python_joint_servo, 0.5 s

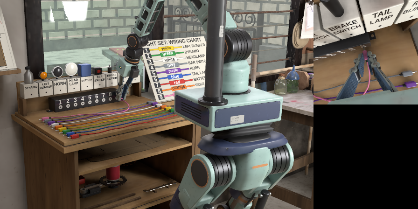R joints -12 41 1 106 -14 7 16, 615 132 55, 42 8 -90, 17 -99 -1, 12. Torso joints 361. Camera -1146 883 530, 85 -45 -26, -46 -89 1
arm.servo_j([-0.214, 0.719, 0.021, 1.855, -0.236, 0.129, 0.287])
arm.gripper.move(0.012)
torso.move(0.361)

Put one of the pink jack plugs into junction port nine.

arm.servo_j([-0.200, 0.753, 0.038, 1.775, -0.234, 0.178, 0.276])
arm.gripper.move(0.000)
